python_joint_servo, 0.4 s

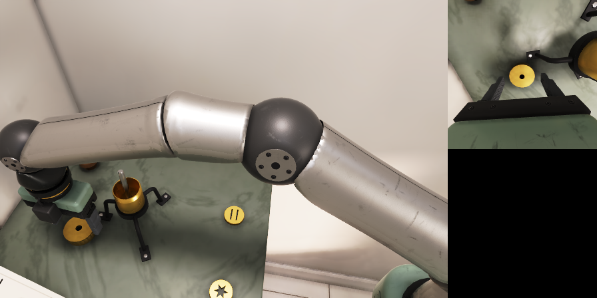R joints 12 59 15 52 -14 71 -85, 730 -64 900, 0 0 -100, -100 7 0, 78. Torso joints 494. Camera 405 208 1492, 9 -65 -75, -99 -17 2
arm.servo_j([0.205, 1.027, 0.265, 0.910, -0.239, 1.234, -1.485])
arm.gripper.move(0.078)
torso.move(0.494)

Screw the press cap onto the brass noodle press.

arm.servo_j([0.205, 1.050, 0.261, 0.927, -0.242, 1.193, -1.481])
